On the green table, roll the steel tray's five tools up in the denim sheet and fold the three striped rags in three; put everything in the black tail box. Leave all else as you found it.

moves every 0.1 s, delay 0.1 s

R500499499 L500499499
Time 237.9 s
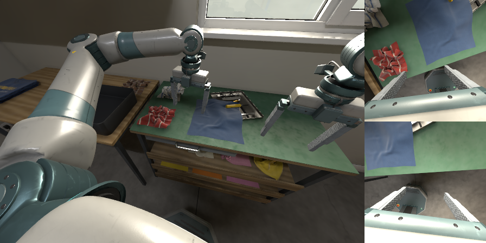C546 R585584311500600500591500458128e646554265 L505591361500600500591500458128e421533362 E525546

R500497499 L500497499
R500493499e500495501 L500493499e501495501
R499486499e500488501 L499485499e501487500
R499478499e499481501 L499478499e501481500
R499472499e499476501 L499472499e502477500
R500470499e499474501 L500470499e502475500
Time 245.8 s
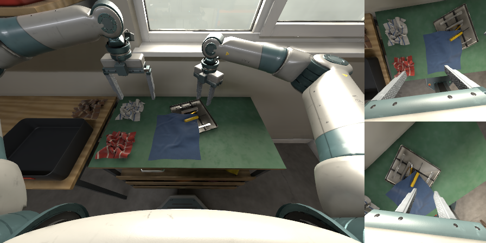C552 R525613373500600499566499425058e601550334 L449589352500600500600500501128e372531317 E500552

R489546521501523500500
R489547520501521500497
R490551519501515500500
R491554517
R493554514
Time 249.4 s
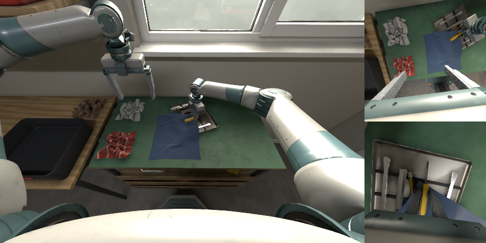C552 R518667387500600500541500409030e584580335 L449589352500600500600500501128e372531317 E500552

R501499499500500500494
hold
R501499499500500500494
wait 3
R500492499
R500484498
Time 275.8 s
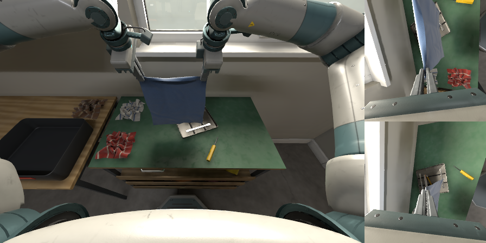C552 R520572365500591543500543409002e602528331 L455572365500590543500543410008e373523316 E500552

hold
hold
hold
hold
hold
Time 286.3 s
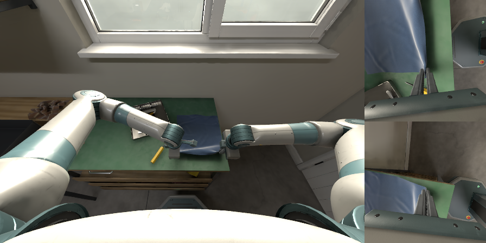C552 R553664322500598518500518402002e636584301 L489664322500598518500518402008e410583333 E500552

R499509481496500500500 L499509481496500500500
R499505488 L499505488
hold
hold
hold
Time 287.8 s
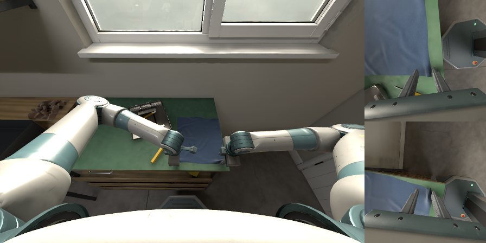C552 R553668315500599514500514401042e637587299 L489668315500599514500514401046e410587332 E500552

R499499499
hold
hold
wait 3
R500488498499500500500 L499488497499500500500
R501477497498500499500 L498476496497500500500
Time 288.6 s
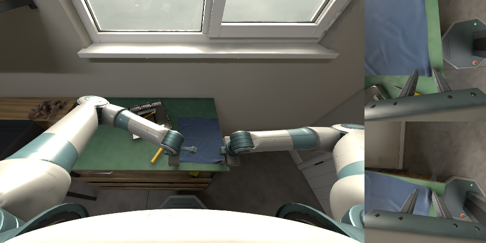C552 R553668315500599514500514401046e636587299 L489668315500599514500514401046e410587332 E500552

R502467498496500499500 L496466498495499500500
R504464499495500499500e504475508 L493463501494498500497
R506467502495500500500e506473505 L486464509495496500500
R508471504495500500500 L478466519495495500500
R510476508496500500500 L469470529496493500500
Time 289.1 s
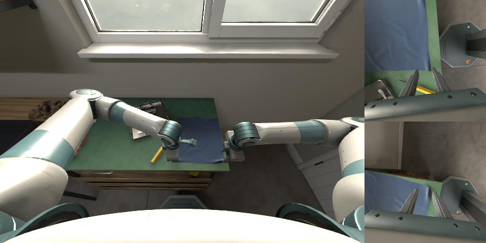C552 R555656315500600508500508400046e639578301 L486655316500600508503508400043e404577333 E500552

R512479511496500500500 L463474537496493499500
R512482512496500500500 L459479543496492499500e452470485
R513484512496500500500 L457483546496492499496e456474483
R513484512497500500500 L458487546497492500500
R513484511497500500500 L460492544498492500500
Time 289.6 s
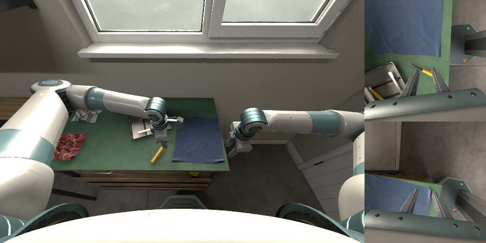C552 R560648320500600502500502400046e643571299 L471646332500600502513501401039e386566327 E500552

R513484510 L462497543499492500500
R513485509 L463501542500492500500
R513485508 L464505541500492500500
R513486508 L465508541501491500497
R512487506 L469511538501492500500
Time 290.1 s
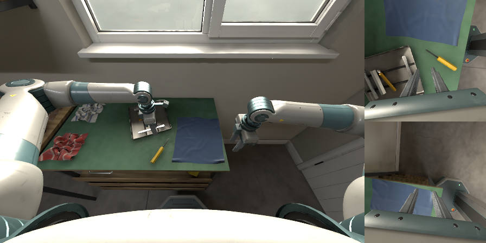C552 R565643324500600500500500400046e645567297 L457646349500600499523499403039e378564323 E500552

R510489506 L473512534501493500500
R508491504 L478511527501494500500
R506494503 L483508521
L489505512501497501500
R502498500 L495502506
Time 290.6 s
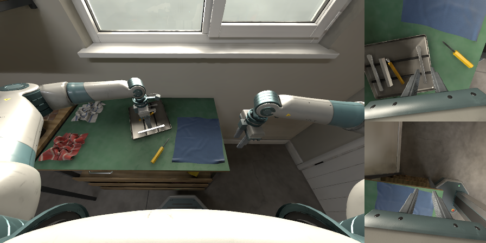C552 R569639326500600500500500400046e648564294 L447650362501600500533499406036e374565320 E500552

hold
R500499499 L499499500500500500500
hold
hold
L500499499
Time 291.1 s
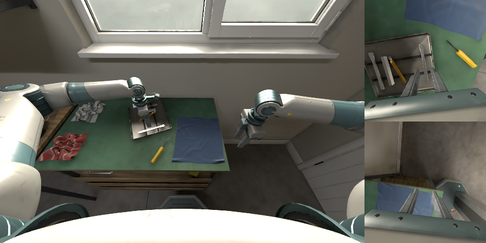C552 R570638327500600500500500400046e648564294 L445651364500600500534500406036e374566320 E500552

L501503500500500500497
L502510501e505504503
L502521501500500500494e508509504
L503530502
L502535501
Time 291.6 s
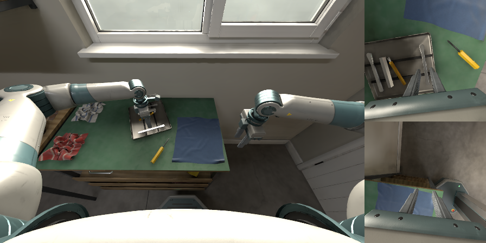C552 R570638326500600500500500400046e648564294 L446655364500600500534500406030e375567321 E500552

L502534501
L500529500
L500523500
L500515499
L500508499501499500500
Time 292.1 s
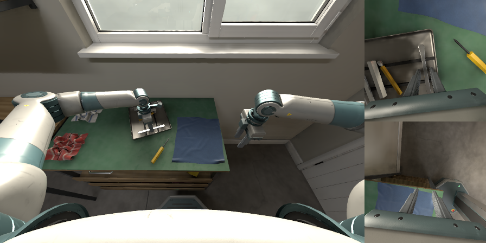C552 R570638326500600500500500400046e648564294 L447668365500600499534499406030e378574321 E500552

hold
hold
hold
L499500499500500500495
hold
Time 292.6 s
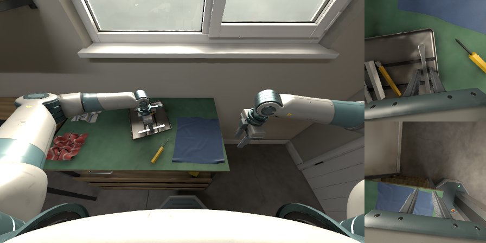C552 R570638326500600500500500400046e648564294 L447669365500600500535500406025e379575321 E500552

L499499499500500500495
hold
L500499499500500500495
L500499499
L500499499500500499495
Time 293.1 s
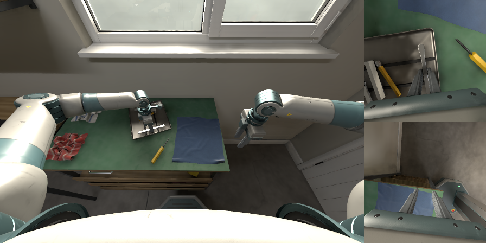C552 R570638326500600500500500400046e648564294 L447669365500600500535500406018e379575321 E500552

hold
hold
hold
L500487498
L501475497
L504463497501501500500
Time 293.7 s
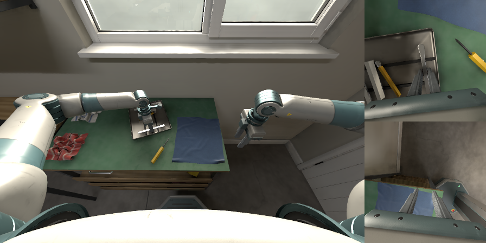C552 R570638326500600500500500400046e648564293 L447668365501600500535500406018e378574320 E500552

L507459495e501478506
L514465492500504501500
L523474489499506500500
L535482486499508500500
L545486484500509500500
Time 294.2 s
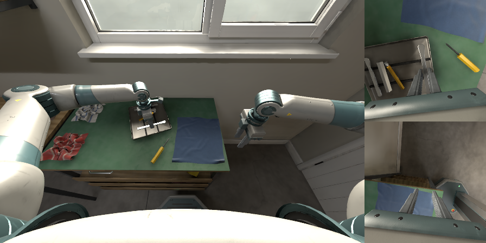C552 R570638326500600500500500400046e648564294 L451655363500600500531500405018e378568322 E500552

L555489481500509500500
L561491479500509500500
L564492478500509500500e549501524
L565494478500509500500e553502523
L563496479500509499500e552502520
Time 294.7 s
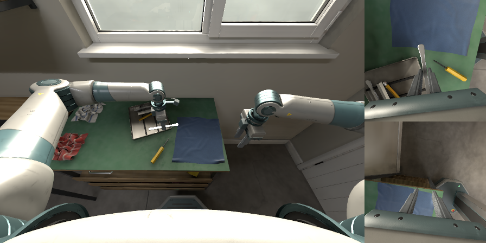C552 R570638326500600500500500400046e648564294 L473651356500600500519500402018e393568331 E500552

L561498480500509499500
L560500480500508499500
L561503480500507500500
L562507480500507500500
L561511480500507500500
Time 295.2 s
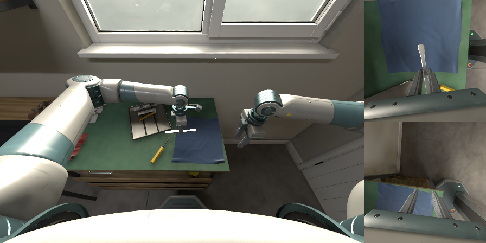C552 R570639326500600500500500400046e648564294 L498651348500600500507500400018e415570338 E500552

L555515482501507499500
L547517485501506499500
L534520488501505499500e536513498
L523521492500504499500
L512522496
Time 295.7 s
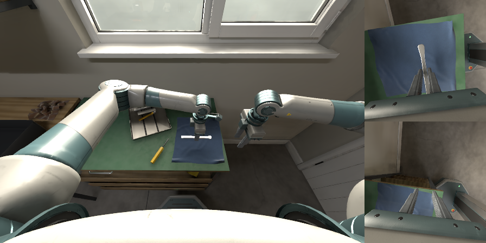C552 R569639326500600500500500400046e647564294 L521658341500600500498500400018e438576339 E500552

L506521498
L502514498
hold
hold
L499500499
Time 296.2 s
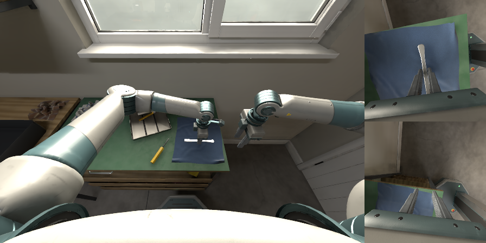C552 R569639326500600500500500400046e647564294 L523665341500600500496500400018e440580338 E500552

hold
hold
hold
L499503499
L499508499
L499512499
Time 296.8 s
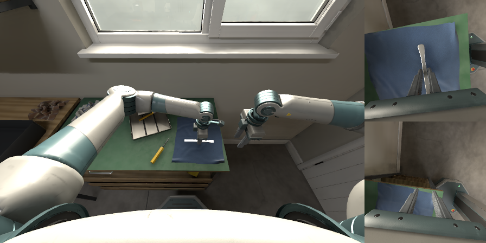C552 R569639326500600500500500400046e647564294 L523666341500600500496500400018e440580338 E500552

L499513500
L499509500
hold
hold
hold
